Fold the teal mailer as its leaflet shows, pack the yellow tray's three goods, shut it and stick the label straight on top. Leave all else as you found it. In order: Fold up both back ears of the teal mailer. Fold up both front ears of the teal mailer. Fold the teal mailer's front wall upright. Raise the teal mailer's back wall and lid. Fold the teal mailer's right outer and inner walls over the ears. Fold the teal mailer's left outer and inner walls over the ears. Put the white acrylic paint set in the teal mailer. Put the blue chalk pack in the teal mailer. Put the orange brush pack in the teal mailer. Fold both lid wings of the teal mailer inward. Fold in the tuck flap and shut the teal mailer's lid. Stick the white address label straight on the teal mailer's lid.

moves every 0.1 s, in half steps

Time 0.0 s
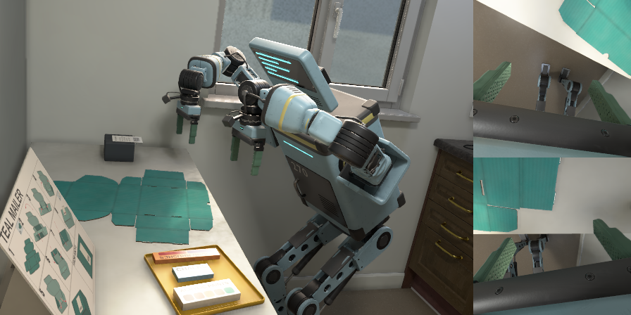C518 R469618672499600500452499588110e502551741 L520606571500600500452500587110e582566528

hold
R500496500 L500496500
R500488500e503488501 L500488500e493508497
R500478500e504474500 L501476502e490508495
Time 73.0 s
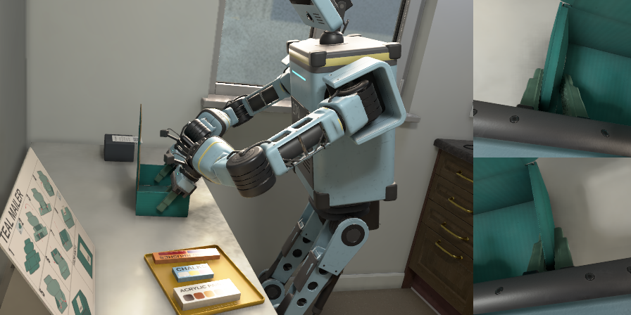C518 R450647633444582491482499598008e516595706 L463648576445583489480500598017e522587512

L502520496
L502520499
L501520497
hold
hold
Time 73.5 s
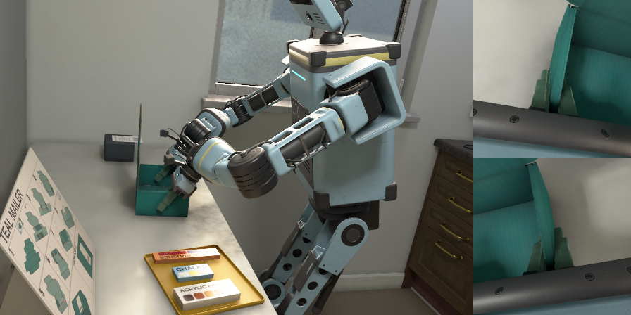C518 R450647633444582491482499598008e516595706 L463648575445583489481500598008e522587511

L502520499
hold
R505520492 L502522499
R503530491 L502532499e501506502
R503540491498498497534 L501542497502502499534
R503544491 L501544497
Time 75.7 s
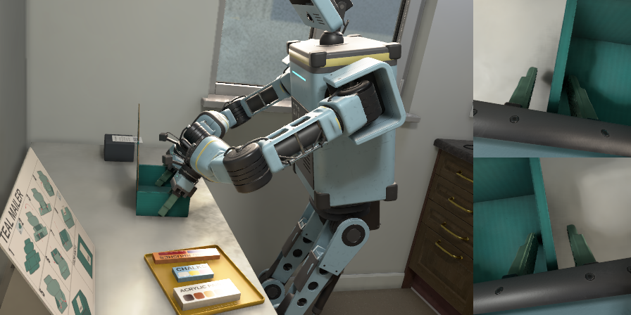C518 R451649635445584503480483596042e513596702 L465650573451584477483517597042e519586516

R497454492486504490500 L495456503516498499500e500474474
R503432493489504479500 L502434506517498486500e495464477
R512434497492502469500 L513436509520498475500e495466482
R513440499494500468503 L514442503518498472536
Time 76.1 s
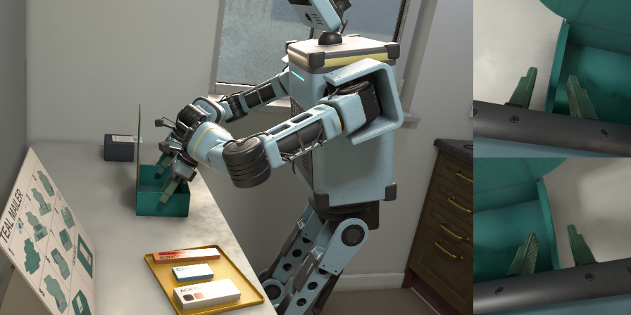C518 R452636633459591496481495598042e510591703 L465637574460591488481505598042e518580511

R504450507493490478500 L516456478514496477500
R495464518491478489500 L527476449510494482500
R490472525492470498500 L533488429507494488500
R488476529492468505500e511474547 L535498418503494491500
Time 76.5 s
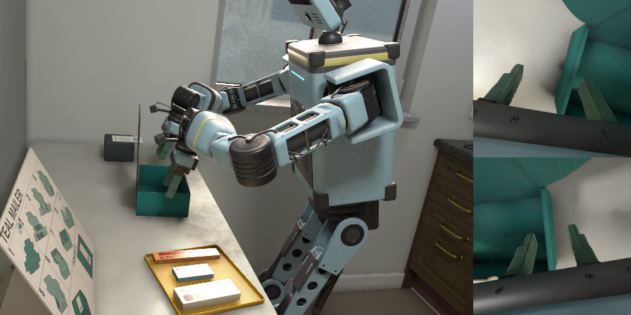C518 R451626636469594486467503594045e509585709 L470629564473596494478500598078e523575500

R486480530492466505500 L538508411503492491500
R486478530492466505500 L540510407503492491500e558482432
R486478530490466507500 L537510407502492492500e560478435
R487478532489466505500 L537512410502494492500e563480443
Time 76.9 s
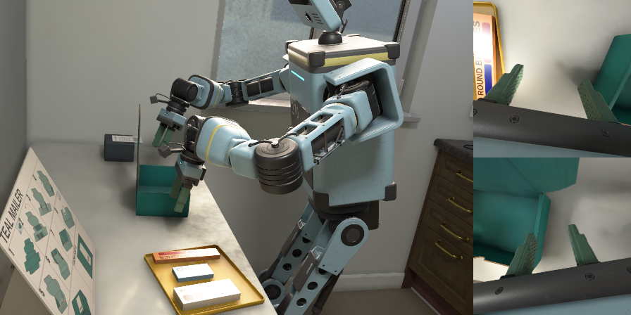C518 R448620643470591471443507582045e512579719 L478630544479598495472499596078e535571485

R487478532491466504500 L538512411503494491500e563480447
R487476532492466505500 L537512410503492491500
R489478531492466505500 L537512410502492492500
R487476532490466507500 L537508410502492492500
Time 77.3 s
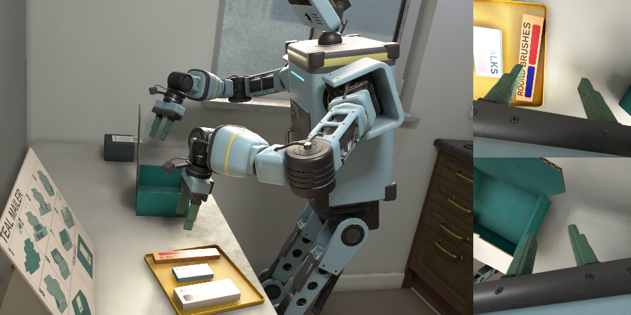C518 R446615649475588459426509566045e515576725 L485632527484599496468499595078e550567474

R487478532490466507500 L538510411502494489500
R487478532492466505500 L538510411503494491500
R487476528492466505500 L537510410502492492500
R487478525490468507500 L534510409502492492500
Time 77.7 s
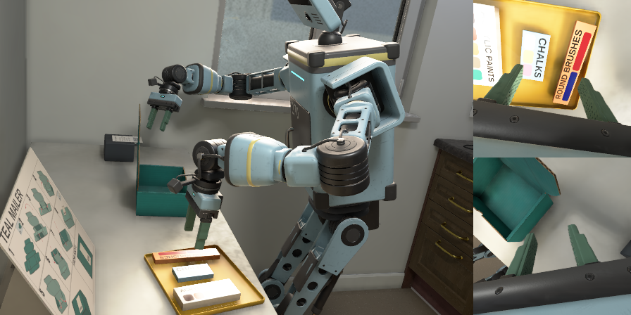C518 R443609656483583447411510544045e516573727 L494633507491600497463499593078e564561468

R484482522490468507500 L535510411502492492500
R479486519492466505500 L538508411502492492500
R475488509493466507500 L538508411502494492500
R471492502493466507500 L534508416502494492500
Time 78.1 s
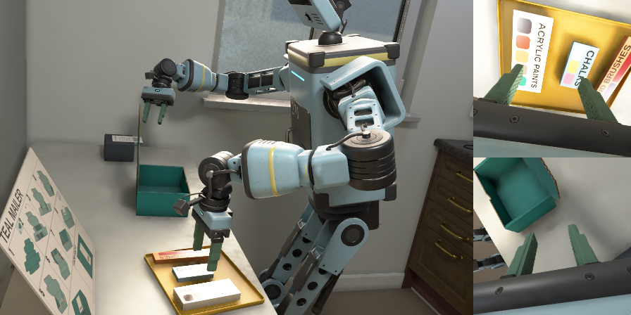C518 R439604661494578438402508520045e512572723 L502635487497600499457500590078e574555465

R466494498492466505500 L519506448
R463498495490466507500 L506504484502498499500
R463500495491466508500 L500502500
R466498496493468507500
